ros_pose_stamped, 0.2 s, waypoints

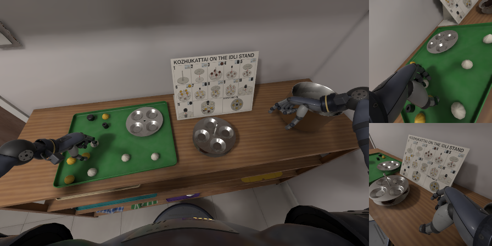R 464 -419 152, -19 46 -87, 93 38 0, 52, tips 15 1 125, 15 92 126, 6 44 74, -10 40 66, -21 39 60. L 405 379 64, -3 -11 -99, -94 35 -1, 31, tips 15 -15 124, 15 -79 125, 6 -43 75, -10 -40 66, -21 -39 59. Base. Head -3 55. Camera 123 -4 641, 57 -3 -82, -6 -100 0
right_pose: {position: {x: 0.4637, y: -0.4188, z: 0.1521}, orientation: {x: -0.538, y: -0.803, z: -0.145, w: 0.214}}
right_gripper: {position: 0.0518}
right_thumb: {thumb_x: 0.0152, thumb_y: 0.0010, thumb_z: 0.1246}
right_index: {index_x: 0.0149, index_y: 0.0921, index_z: 0.1256}
right_middle: {middle_x: 0.0062, middle_y: 0.0435, middle_z: 0.0744}
right_ring: {ring_x: -0.0096, ring_y: 0.0401, ring_z: 0.0661}
right_little: {little_x: -0.0214, little_y: 0.0390, little_z: 0.0600}
left_pose: {position: {x: 0.4055, y: 0.3788, z: 0.0638}, orientation: {x: 0.568, y: -0.821, z: 0.035, w: 0.046}}
left_gripper: {position: 0.0313}
left_thumb: {thumb_x: 0.0150, thumb_y: -0.0150, thumb_z: 0.1244}
left_index: {index_x: 0.0152, index_y: -0.0791, index_z: 0.1251}
left_middle: {middle_x: 0.0061, middle_y: -0.0435, middle_z: 0.0747}
left_ring: {ring_x: -0.0102, ring_y: -0.0402, ring_z: 0.0661}
left_little: {little_x: -0.0211, little_y: -0.0394, little_z: 0.0595}
base: {forward: 0.0000, left: 0.0000, turn_left: 0.000}
head: {pan: -0.060, tilt: 0.960}

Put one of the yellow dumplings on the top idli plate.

right_pose: {position: {x: 0.4634, y: -0.4188, z: 0.1526}, orientation: {x: -0.538, y: -0.803, z: -0.145, w: 0.213}}
right_gripper: {position: 0.0520}
right_thumb: {thumb_x: 0.0151, thumb_y: 0.0008, thumb_z: 0.1246}
right_middle: {middle_x: 0.0062, middle_y: 0.0438, middle_z: 0.0748}
right_little: {little_x: -0.0211, little_y: 0.0393, little_z: 0.0603}
left_pose: {position: {x: 0.3973, y: 0.4232, z: 0.0606}, orientation: {x: 0.558, y: -0.829, z: 0.017, w: 0.026}}
left_gripper: {position: 0.0316}
left_thumb: {thumb_x: 0.0150, thumb_y: -0.0142, thumb_z: 0.1241}
left_middle: {middle_x: 0.0061, middle_y: -0.0437, middle_z: 0.0750}
left_ring: {ring_x: -0.0103, ring_y: -0.0403, ring_z: 0.0661}
left_little: {little_x: -0.0208, little_y: -0.0394, little_z: 0.0595}
base: {forward: 0.0001, left: 0.0000, turn_left: 0.000}
